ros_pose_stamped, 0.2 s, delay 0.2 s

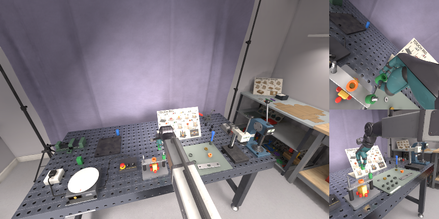R 766 113 1040, -1 0 -100, 98 20 -1, 16, tips 14 32 121, 24 62 123, 6 64 122, -8 29 64, -17 31 57. Base. Camera 45 161 1720, 88 -11 -47, -12 -99 0
pose: {position: {x: 0.7660, y: 0.1126, z: 1.0400}, orientation: {x: -0.632, y: -0.775, z: 0.005, w: 0.003}}
gripper: {position: 0.0162}
thumb: {thumb_x: 0.0145, thumb_y: 0.0318, thumb_z: 0.1214}
index: {index_x: 0.0238, index_y: 0.0620, index_z: 0.1227}
middle: {middle_x: 0.0055, middle_y: 0.0639, middle_z: 0.1225}
ring: {ring_x: -0.0077, ring_y: 0.0289, ring_z: 0.0642}
little: {little_x: -0.0170, little_y: 0.0312, little_z: 0.0565}
base: {forward: 0.0000, left: 0.0000, turn_left: 0.000}

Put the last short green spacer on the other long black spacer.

pose: {position: {x: 0.7286, y: 0.2005, z: 1.0584}, orientation: {x: -0.631, y: -0.776, z: 0.004, w: 0.005}}
gripper: {position: 0.0016}
thumb: {thumb_x: 0.0161, thumb_y: 0.0476, thumb_z: 0.1160}
index: {index_x: 0.0225, index_y: 0.0546, index_z: 0.1208}
middle: {middle_x: 0.0054, middle_y: 0.0564, middle_z: 0.1195}
ring: {ring_x: -0.0080, ring_y: 0.0292, ring_z: 0.0630}
little: {little_x: -0.0161, little_y: 0.0311, little_z: 0.0576}
